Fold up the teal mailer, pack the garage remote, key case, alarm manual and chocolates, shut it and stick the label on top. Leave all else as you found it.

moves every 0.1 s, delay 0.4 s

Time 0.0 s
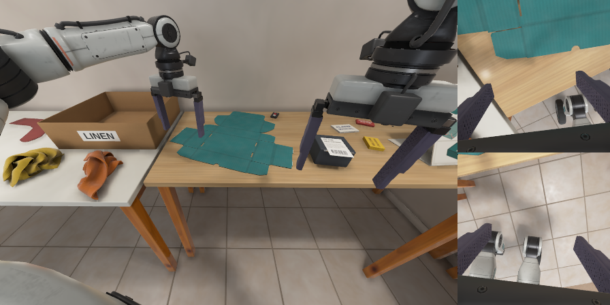C538 R555557304500600500594500465128e604502249 L462567365500600500594500465128e411511310

hold
R500498500 L500498500
R500492500e500492500 L500492500e500492500
R500484500e500483500 L500484500e500483500
R500477500e500478500 L500477500e500478500
R500474500e499477500 L500473500e501477500
R500475500e499478500 L500475500e501477500
R500478500e500479500 L500479500e500479500
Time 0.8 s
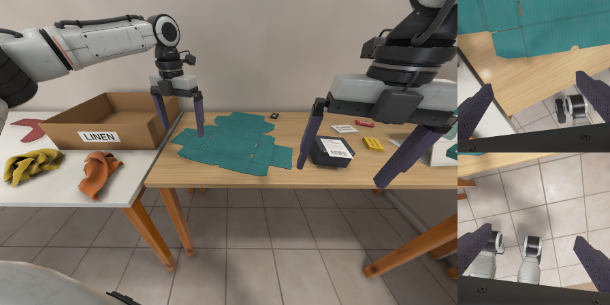C538 R555556304500600500594500465128e604502249 L462567365500600500594500465128e411511310

R500480500e500479500 L500480500e500480500
R500480500e500480500 L500480500e500480500
R500480500e500480500 L500480500e500480500
R500480500e500480500 L500480500e500480500
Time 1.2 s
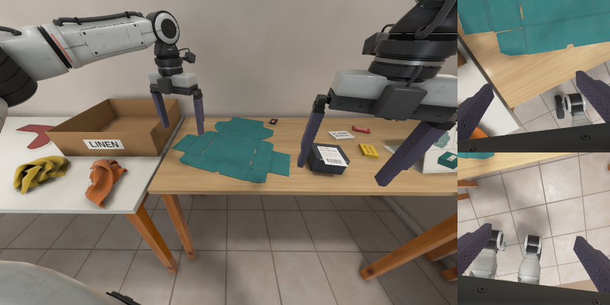C538 R555555304500600500594500465128e604501249 L462566365500600500594500465128e412511310

R500484500e501481500 L500483500e499481500
R500491500e502486500 L500490500e498485500
hold
L500501500
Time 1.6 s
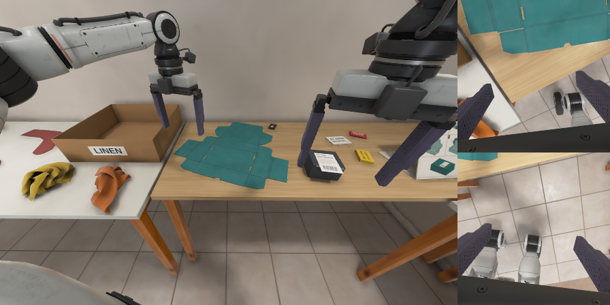C538 R555555304500600500594500465128e604501249 L462566365500600500594500465128e412511310

hold
hold
hold
B500500503
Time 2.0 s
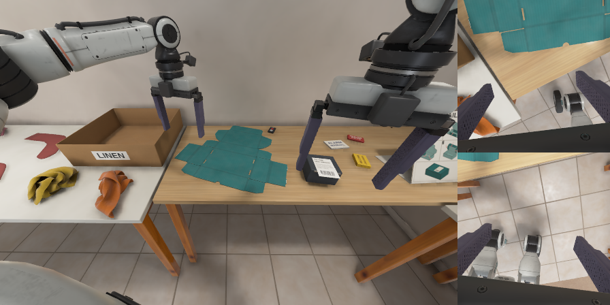C538 R555557304500600500594500465128e604502249 L462568365500600500594500465128e411512310

B501500510
B501500521
L499500500 B502500533
L498500500 B503500544
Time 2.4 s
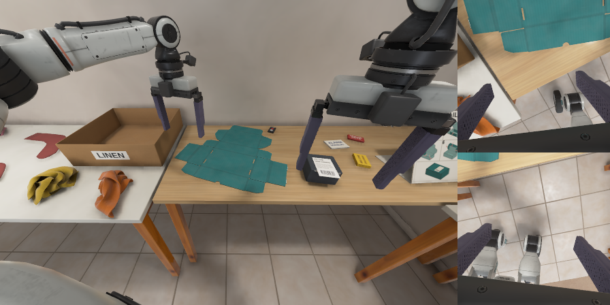C538 R555557304500600500594500465128e604502249 L462568365500600500594500465128e411511310

R499500501 B503500554
R499500501 B504500561
B504500568
L499500500 B505501573
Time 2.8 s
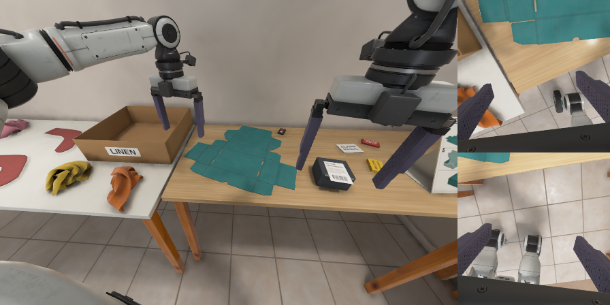C538 R555557304500600500594500465128e605502247 L461568365500600500594500465128e413512312

B505501576
B505500577
B504500577
B504500575
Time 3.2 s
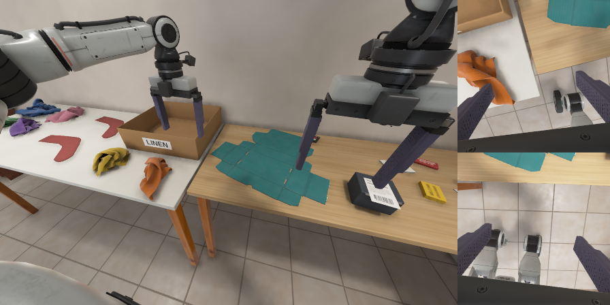C538 R555557304500600500594500465128e604502249 L461568365500600500594500465128e411512310

R499499500 B504500572
B504500567
R500500500 B504501559
B504501551
